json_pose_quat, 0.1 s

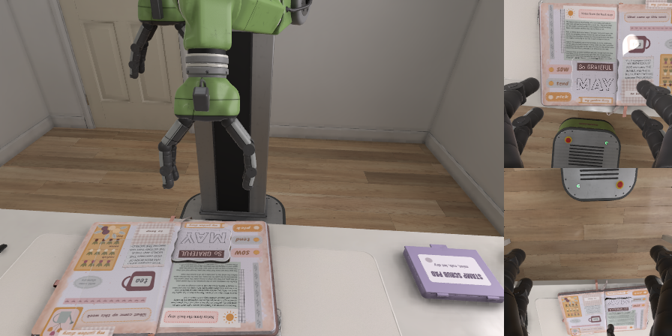R 309 -74 979, 0 0 -100, 0 100 0, 126, tips 18 -74 147, 18 74 147, -18 74 147, -18 -74 147. L 550 40 888, 31 2 -95, 7 -100 0, 102, tips 18 59 147, 18 -59 147, -18 -59 147, -18 59 146. Camera 936 123 1165, -83 -4 -55, -6 100 2
{"right": {"position": [0.309, -0.074, 0.979], "rotation": [0.001, 0.000, -1.000, -0.001], "gripper": 0.126, "thumb": [0.018, -0.074, 0.147], "index": [0.018, 0.074, 0.147], "middle": [-0.018, 0.074, 0.147], "ring": [-0.018, -0.074, 0.147]}, "left": {"position": [0.550, 0.040, 0.888], "rotation": [0.004, -0.987, -0.033, -0.157], "gripper": 0.102, "thumb": [0.018, 0.059, 0.147], "index": [0.018, -0.059, 0.147], "middle": [-0.018, -0.059, 0.147], "ring": [-0.018, 0.059, 0.146]}}

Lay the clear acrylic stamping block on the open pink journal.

{"done": true}
